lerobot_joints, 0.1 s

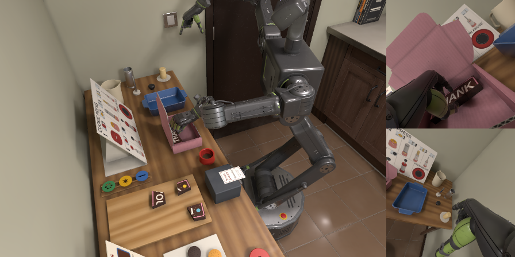R joints 0 116 20 104 107 -67 23, 436 -398 350, 0 0 -100, 100 0 0, 72, tips 15 -12 123, 15 106 124, 6 43 74, -10 40 66, -21 39 60. L joints 87 10 -120 99 23 -95 125, 542 44 35, 44 15 -88, -84 -28 -47, 16, tips 15 -24 124, 15 -68 125, 6 -43 69, -10 -41 61, -22 -40 55. Torso joints 436. Base. Camera 413 1000 942, 3 -73 -68, -100 1 -6
{"right_j1.pos": 0.0, "right_j2.pos": 116.0, "right_j3.pos": 20.3, "right_j4.pos": 104.0, "right_j5.pos": 106.7, "right_j6.pos": -67.0, "right_j7.pos": 23.3, "right_grip.pos": 75, "right_thumb_x.pos": 15.1, "right_thumb_y.pos": -12.3, "right_thumb_z.pos": 123.0, "right_index_x.pos": 15.4, "right_index_y.pos": 105.5, "right_index_z.pos": 123.8, "right_middle_x.pos": 5.7, "right_middle_y.pos": 43.5, "right_middle_z.pos": 74.1, "right_ring_x.pos": -9.7, "right_ring_y.pos": 40.3, "right_ring_z.pos": 66.4, "right_little_x.pos": -21.1, "right_little_y.pos": 38.9, "right_little_z.pos": 60.0, "left_j1.pos": 86.5, "left_j2.pos": 9.9, "left_j3.pos": -119.6, "left_j4.pos": 99.2, "left_j5.pos": 23.0, "left_j6.pos": -94.7, "left_j7.pos": 125.1, "left_grip.pos": 17, "left_thumb_x.pos": 15.0, "left_thumb_y.pos": -24.4, "left_thumb_z.pos": 123.8, "left_index_x.pos": 15.3, "left_index_y.pos": -67.6, "left_index_z.pos": 124.9, "left_middle_x.pos": 6.2, "left_middle_y.pos": -43.4, "left_middle_z.pos": 68.5, "left_ring_x.pos": -9.7, "left_ring_y.pos": -40.9, "left_ring_z.pos": 61.1, "left_little_x.pos": -21.7, "left_little_y.pos": -39.6, "left_little_z.pos": 55.4, "t1.pos": 435.9, "forward.pos": 0.0, "left.pos": 0.0, "turn_left.pos": 0.0}

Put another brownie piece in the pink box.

{"right_j1.pos": 0.0, "right_j2.pos": 116.0, "right_j3.pos": 20.3, "right_j4.pos": 104.0, "right_j5.pos": 106.7, "right_j6.pos": -67.0, "right_j7.pos": 23.3, "right_grip.pos": 75, "right_thumb_x.pos": 14.9, "right_thumb_y.pos": -12.0, "right_thumb_z.pos": 123.1, "right_index_x.pos": 15.6, "right_index_y.pos": 105.6, "right_index_z.pos": 124.2, "right_middle_x.pos": 5.7, "right_middle_y.pos": 43.5, "right_middle_z.pos": 74.0, "right_ring_x.pos": -9.8, "right_ring_y.pos": 40.3, "right_ring_z.pos": 66.2, "right_little_x.pos": -20.9, "right_little_y.pos": 39.0, "right_little_z.pos": 60.1, "left_j1.pos": 86.6, "left_j2.pos": 10.0, "left_j3.pos": -119.5, "left_j4.pos": 99.5, "left_j5.pos": 23.0, "left_j6.pos": -95.0, "left_j7.pos": 125.1, "left_grip.pos": 19, "left_thumb_x.pos": 15.0, "left_thumb_y.pos": -23.2, "left_thumb_z.pos": 124.7, "left_index_x.pos": 15.2, "left_index_y.pos": -70.1, "left_index_z.pos": 125.8, "left_middle_x.pos": 6.2, "left_middle_y.pos": -43.5, "left_middle_z.pos": 74.5, "left_ring_x.pos": -9.7, "left_ring_y.pos": -40.6, "left_ring_z.pos": 66.3, "left_little_x.pos": -20.7, "left_little_y.pos": -38.7, "left_little_z.pos": 59.4, "t1.pos": 435.9, "forward.pos": 0.1, "left.pos": 0.0, "turn_left.pos": 0.0}
